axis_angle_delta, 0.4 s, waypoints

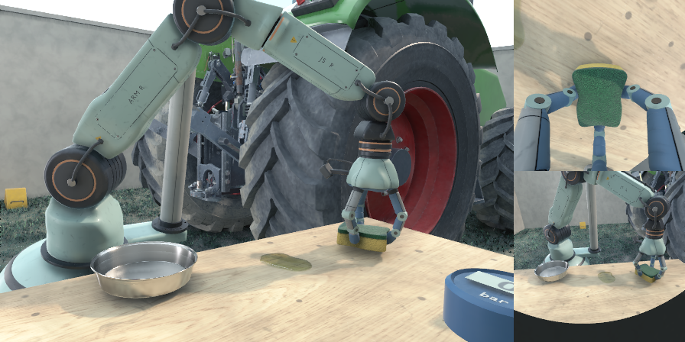R 315 424 37, 0 0 -100, 3 100 0, 57, tips 0 -37 147, 31 18 147, -31 18 147. Camera 751 -188 252, -79 60 -14, 60 80 4

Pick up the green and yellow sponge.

position: -2.5 -7.4 2.6; gripper: 4.5; thumb: 0.0 0.2 -0.1; index: -0.3 -0.1 0.0; middle: 0.2 -0.1 -0.1
